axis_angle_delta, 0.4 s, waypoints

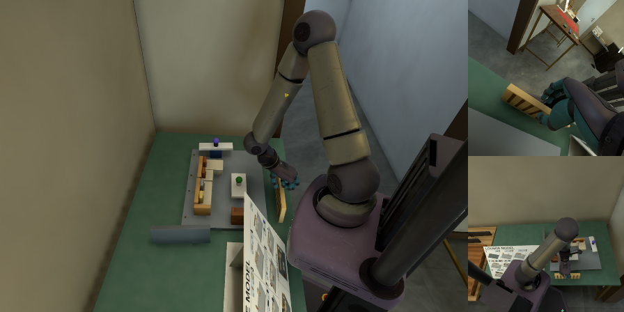R 251 -164 94, 0 0 -100, -90 -43 0, 28, tips 15 26 124, 23 69 125, 6 69 125, -10 40 66, -22 39 59. Base. Camera 112 560 889, 31 -67 -68, -89 -45 4

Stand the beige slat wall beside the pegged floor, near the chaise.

position: -0.1 0.0 -1.9; gripper: 1.8; thumb: 0.0 0.4 -0.1; index: 0.0 -0.3 0.0; middle: 0.0 -0.2 0.0; ring: 0.0 0.0 0.0; little: 0.0 0.0 0.0
base: 0.0 0.0 0.0
